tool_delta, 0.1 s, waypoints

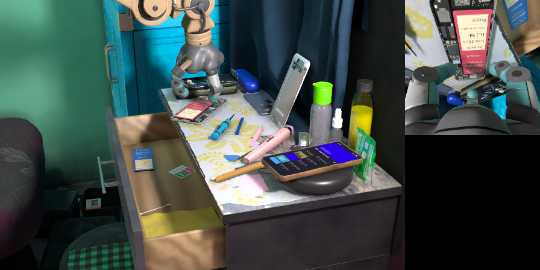R -11 427 1181, 5 98 17, -53 -12 84, 65, tips 0 -42 120, 38 22 120, -36 21 120. Camera 1224, -1 42 91, 100 3 0

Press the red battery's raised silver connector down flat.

R500499500501499500501t500500500i499499500m500500500
